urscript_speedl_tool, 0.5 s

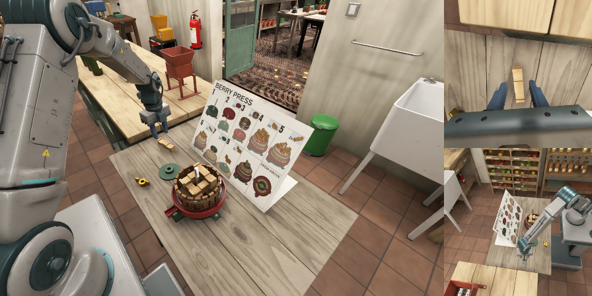R -258 513 662, 0 100 0, 61 0 79, 42. Base. Camera 582, 0 67 74, 100 0 0

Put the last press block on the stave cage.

speedl(in_tool([0.000, 0.000, 0.053, -0.02, -0.01, 0.00]), a=5)
rq_move(158)
set_base([0.000, 0.000, 0.000])
